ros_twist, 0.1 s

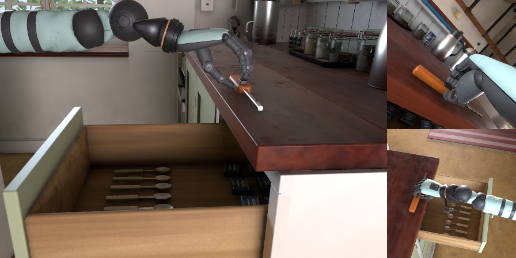R 567 -51 251, 57 -14 -81, 82 -3 58, 19, tips 15 29 124, 22 64 125, 5 63 126, -12 61 122, -32 64 109. Camera 411 -706 377, 10 94 -34, 99 -10 2

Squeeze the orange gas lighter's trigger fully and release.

twist: {linear: {x: 0.005, y: 0.002, z: -0.030}, angular: {x: 0.00, y: 0.00, z: 0.00}}
gripper: {position: 0.013}
thumb: {thumb_x: -0.005, thumb_y: 0.013, thumb_z: 0.000}
index: {index_x: -0.001, index_y: -0.012, index_z: 0.000}
middle: {middle_x: 0.000, middle_y: 0.052, middle_z: -0.009}
ring: {ring_x: 0.002, ring_y: -0.019, ring_z: 0.000}
little: {little_x: 0.003, little_y: -0.016, little_z: 0.000}
